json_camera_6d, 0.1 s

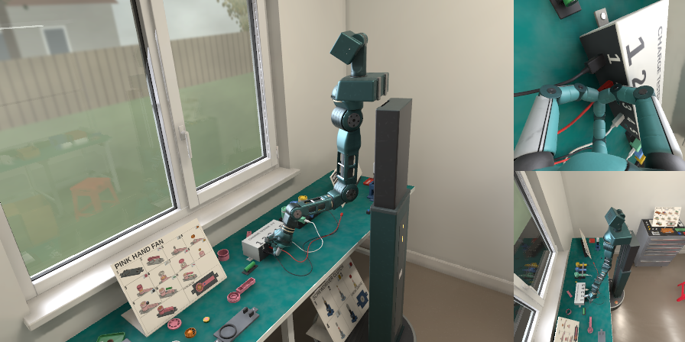R 84 371 1759, -33 60 73, 11 -74 66, 1, tips 0 -10 136, 5 3 134, -9 5 136. Base. Camera 1803, -10 -92 -37
{"arm": {"position": [0.084, 0.371, 1.759], "rotation": [-0.937, -0.301, -0.178, 0.114, -0.744, 0.658], "gripper": 0.001, "thumb": [0.000, -0.010, 0.136], "index": [0.005, 0.003, 0.134], "middle": [-0.009, 0.005, 0.136]}, "base": [0.000, 0.000, 0.000]}

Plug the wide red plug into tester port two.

{"arm": {"position": [0.073, 0.368, 1.766], "rotation": [-0.933, -0.309, -0.184, 0.117, -0.745, 0.656], "gripper": 0.007, "thumb": [0.000, 0.008, 0.123], "index": [-0.013, -0.007, 0.116], "middle": [0.012, -0.007, 0.115]}, "base": [0.000, 0.000, 0.000]}
